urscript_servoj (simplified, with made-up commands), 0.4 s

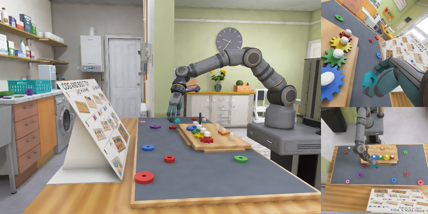R joints -11 41 -16 72 51 56 -81, 603 99 84, 1 0 -100, 55 83 0, 41, tips 13 11 104, 18 64 105, 3 65 105. Torso joints 533. Base. Camera 753 986 265, -10 -98 -14, -100 10 1
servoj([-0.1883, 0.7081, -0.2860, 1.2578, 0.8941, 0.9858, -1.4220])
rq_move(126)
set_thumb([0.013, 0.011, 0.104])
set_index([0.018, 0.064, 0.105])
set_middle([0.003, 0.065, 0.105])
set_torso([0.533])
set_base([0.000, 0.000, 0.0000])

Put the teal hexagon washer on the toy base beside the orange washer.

servoj([-0.1740, 0.3796, -0.2277, 1.7034, 0.8464, 1.0439, -1.7210])
rq_move(173)
set_thumb([0.014, 0.024, 0.103])
set_index([0.018, 0.056, 0.104])
set_middle([0.003, 0.060, 0.104])
